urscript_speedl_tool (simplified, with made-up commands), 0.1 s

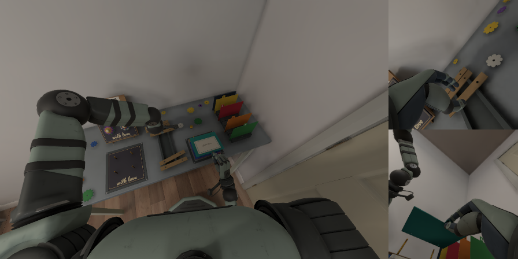R 90 593 241, -48 3 88, 20 -97 14, 0, tips 12 34 104, 14 43 105, 6 38 53, -8 36 46. L -183 630 405, 0 100 1, 34 1 -94, 28, tips 12 -19 104, 20 -59 106, 6 -59 105, -9 -34 55. Base. Head -6 57. Camera 685, 0 84 54, 100 0 0

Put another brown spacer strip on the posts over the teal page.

right: speedl(in_tool([-0.018, -0.014, 0.067, -0.03, 0.01, -0.01]), a=5)
right: rq_move(255)
right: set_thumb([0.000, 0.000, 0.000])
right: set_index([0.000, 0.000, 0.000])
right: set_middle([0.000, 0.000, 0.000])
right: set_ring([0.000, 0.000, 0.000])
left: speedl(in_tool([0.002, 0.001, 0.051, 0.00, 0.00, 0.00]), a=5)
left: rq_move(166)
left: set_thumb([0.000, 0.000, 0.000])
left: set_index([0.000, 0.000, 0.000])
left: set_middle([0.000, 0.000, 0.000])
left: set_ring([0.000, 0.000, 0.000])
set_base([0.000, 0.000, 0.00])
set_head([0.00, 0.00])
